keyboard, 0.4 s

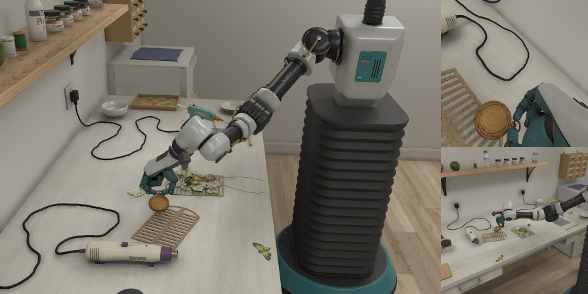R -154 692 1101, 1 100 3, -100 1 4, 4, tips 17 32 107, 18 59 108, 6 44 67, -10 42 59, -21 40 54. Camera 739, 1 44 90, 100 -3 0

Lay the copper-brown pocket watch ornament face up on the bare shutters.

> d35 f13 s42 k1 e8 x3 middle 0 0 -1 ring 0 0 -1
